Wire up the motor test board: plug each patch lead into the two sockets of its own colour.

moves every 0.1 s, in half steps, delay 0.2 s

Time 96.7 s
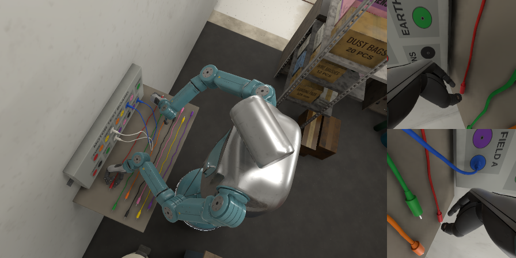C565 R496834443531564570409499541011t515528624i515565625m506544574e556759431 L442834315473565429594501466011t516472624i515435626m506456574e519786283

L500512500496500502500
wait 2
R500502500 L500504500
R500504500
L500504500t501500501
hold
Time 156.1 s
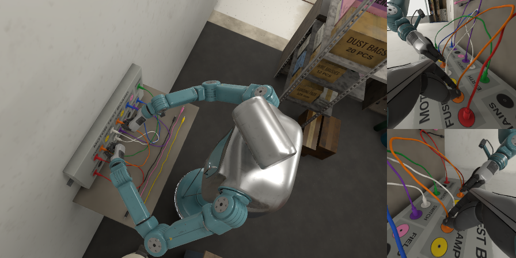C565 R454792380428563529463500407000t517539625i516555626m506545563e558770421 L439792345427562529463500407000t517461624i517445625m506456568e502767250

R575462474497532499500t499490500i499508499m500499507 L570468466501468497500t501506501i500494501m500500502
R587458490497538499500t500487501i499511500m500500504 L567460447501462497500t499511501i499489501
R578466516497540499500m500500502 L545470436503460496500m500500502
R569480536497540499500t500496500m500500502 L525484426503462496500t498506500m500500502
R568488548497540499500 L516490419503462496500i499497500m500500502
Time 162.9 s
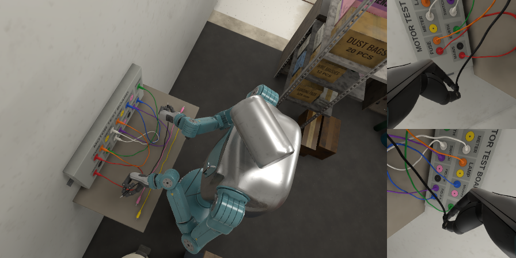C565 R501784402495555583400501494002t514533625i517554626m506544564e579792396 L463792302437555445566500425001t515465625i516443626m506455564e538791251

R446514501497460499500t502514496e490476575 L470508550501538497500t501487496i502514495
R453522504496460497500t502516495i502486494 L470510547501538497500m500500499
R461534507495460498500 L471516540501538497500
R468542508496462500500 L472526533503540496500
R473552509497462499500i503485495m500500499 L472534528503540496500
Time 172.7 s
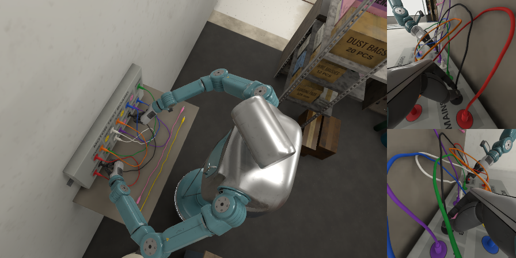C565 R463819402427562529463501407000t517536625i517553626m506544568e568765436 L435819333428563530462501407000t518463624i517446625m507456568e499760246

Rt499517494i503484494m500500497
hold
Ri499483493m500501498
R480500513i495483493
R482500509t495514495 L473494505t497493498m500500501
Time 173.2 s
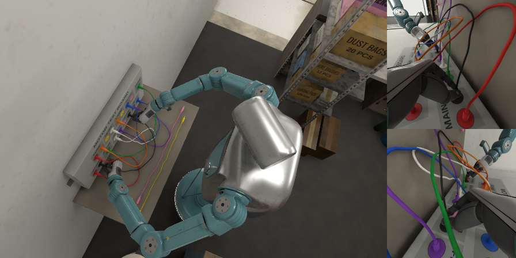C565 R462818403427562529463500407000t522539624i525554627m507544564e567764436 L435819333429564530462501408000t519464624i518446625m507456567e499761247

R495494503500504504500t496507497i497488495m500499503 L488494502500494504500t497497499i499501499m500500503
R508490494500506504500t497496499i498500498m500498507 L503494496500490504500t497503500i499493500m500500505
R519484490501508502500t497490500i498510499m500499507 L521492496503490501500t497507500i498489500m500500506
R526476489501510502500t498490500i498511499m500500506 L529488496504490498500t497509500i498490500m500500502e511498478
R530478489498512501500i497510500m500500505 L531490495502488499500t499506500m500500502e523518479
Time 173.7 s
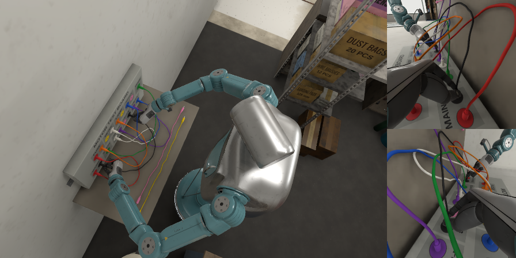C565 R464817402428562531460500408000t516535624i518556625m506543569e572769435 L435818333426562526467500406003t516466624i516440625m507456572e498756244

R524478490498514501500t500497500m500500502 L520488494500486500500i499498500
R523480492499514498500i499501500m500500502 L516490492500486500500
R522478491499512498500 L518488491502488499500
R528462492498518501500i500499500 L525480491502482499500
R531432495498528501500 L532468488502472499500e558556494
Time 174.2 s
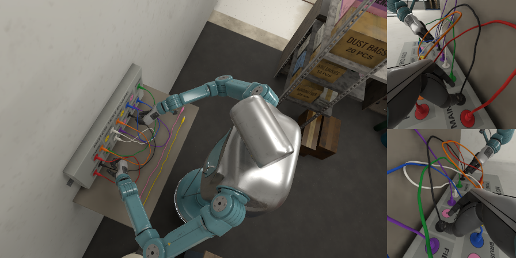C565 R471811400432563539450500413011t515528624i515566625m507543574e579775433 L442815331425563518478502403011t515472624i515434625m507456574e506764239

R535410502497536499500 L533458481501464497500e562556497
R535402507497538499500 L530452475501462497500
R539414514497538499500 L529458474502462499500
R546430523496538497500 L530468466502462499500
R556452538496538497500 L531478459501462497500
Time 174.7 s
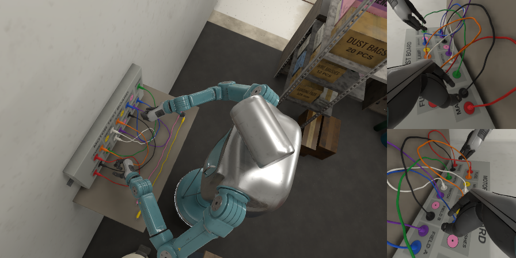C565 R480792401445564554429498430011t515528624i515565625m507543574e581780428 L450806325424565499504503400011t515472624i515435625m507456574e519776238

R567474551497538499500 L531486456501462497500
R574490560497538499500 L532496454501462497500
R577498566497538499500 L532502454501462497500
R576506564496538497500 L530508455501462497500
R571516558498538496500 L529516460501462497500
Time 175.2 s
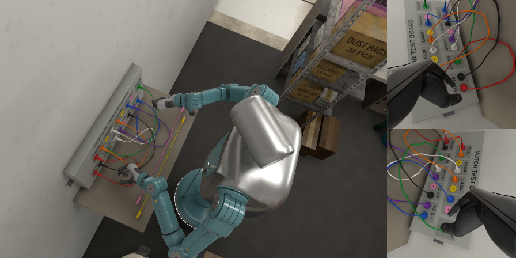C565 R500783416469567568408496461011t515528624i515565625m507543574e590781429 L459802312431567472541504409011t515472624i515435625m507456574e530783239

R563534546498538496500 L527526466501462497500
R552554531496538497500 L528534472501462497500
R545574517497538499500 L526542477500462496500
R538590507497538499500 L526548482500462496500
R533598503496538497500e524526456 L526554484501462497500
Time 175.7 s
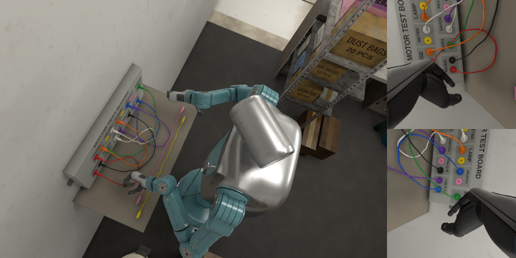C565 R516794426494569572400497495011t515528624i515565625m507543574e602785426 L467809302447569451570503428011t515472624i515435625m507456574e542790246

R531602499496538497500e517524455 L524556485503464496500e530518536
R529596499497536499500e513522455 L522554486503466496500e525514534
R527588500497532499500 L519548488501468497500e520512535
R522570500499524498500 L516540492501474497500
R516548501499518498500 L512528494501482497500
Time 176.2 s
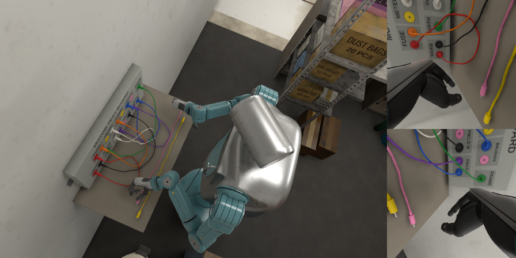C565 R526819427519571567404498528011t515528624i515565625m507543574e607791414 L474823298467571438589501455011t515472624i515435625m507456574e550794256

R509528500498510501500 L507516496500490500500
R504512500498504501500
R500502500
hold
hold
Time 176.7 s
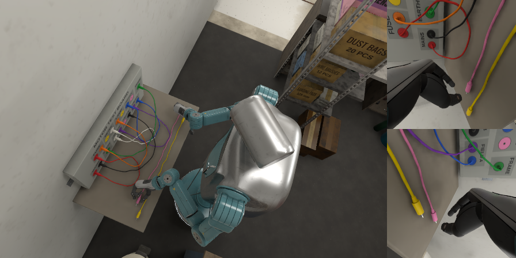C565 R528826427525572565407499537011t515528624i515565625m507543574e608792411 L476827297473572435593501463011t515472624i515435625m507456574e552795258

R498512501505504497500 L501514502496500500500
R498526501511508494500 L502528504490502503500
R497536499512508494500 L502536504487502505500
R497538499512506494500 L502538504487502505500
R497532499511504494500 L502532504489500506500
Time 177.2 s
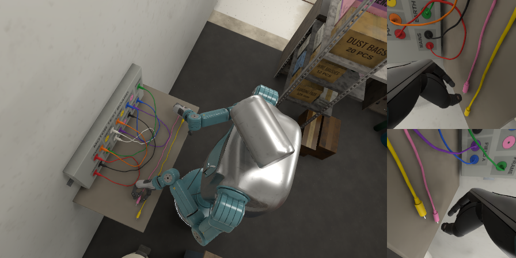C565 R528831427530567568409499541011t515528624i515565625m507543574e605794408 L476832297472567431593500462011t515472624i515435625m507456574e552796260

R499524498510502497500 L501522502493500504500
R500512500 L500512500
L500504500
Lt501499500
hold
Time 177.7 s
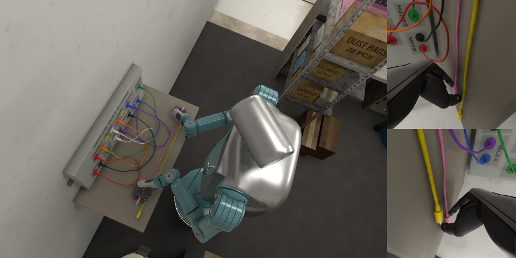C565 R528836427533562572409499543011t515528624i515565625m507543574e602794405 L477837297470562428592501462012t514472624i515435625m507456574e552796262

Lt502494499i501505499m500500499
R500502500 Lt502489498i502509498m500500497
R500504500 Lt502487497i502511497
Lm500500497
Lt501498500i500503500m500500497
Lt500506502i499495502m500500497
